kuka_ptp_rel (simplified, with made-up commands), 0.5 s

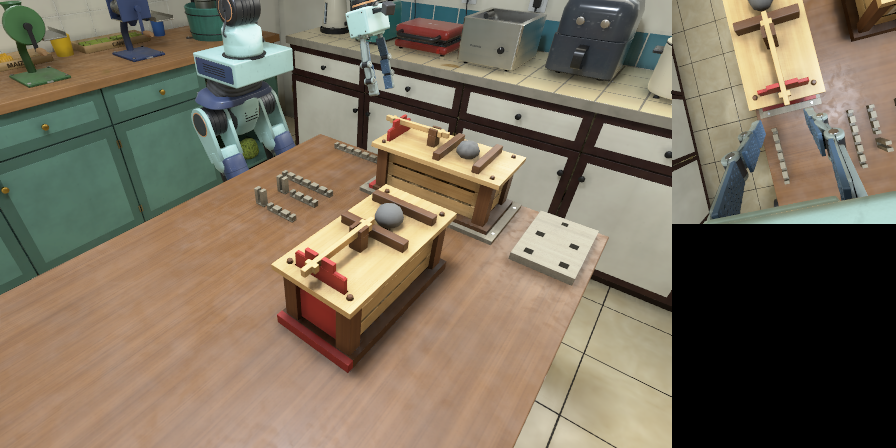R joints 3 26 -2 96 4 39 -8, 622 -42 266, 33 0 -95, 2 -100 1, 60. Torso joints 393. Base. Camera 1223 -959 625, -51 62 -60, 77 64 0

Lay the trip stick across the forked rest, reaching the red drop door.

PTP_REL {A1 0.01, A2 -2.81, A3 0.00, A4 3.59, A5 -0.03, A6 -0.80, A7 -0.08}
